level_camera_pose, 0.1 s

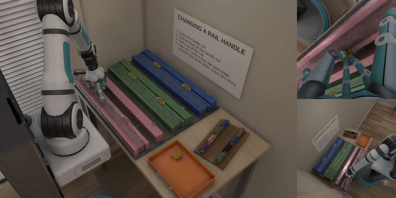R -288 924 1075, 7 100 6, 81 -9 58, 7, tips 0 -11 147, 112 -36 130, 7 10 147, -7 8 147, -112 -37 129. Base. Camera 942, -2 68 73, 100 3 0
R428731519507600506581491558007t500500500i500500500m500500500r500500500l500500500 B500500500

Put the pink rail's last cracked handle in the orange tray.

R428731519507600505581491558000t500503500i501499499m496494500r505494502
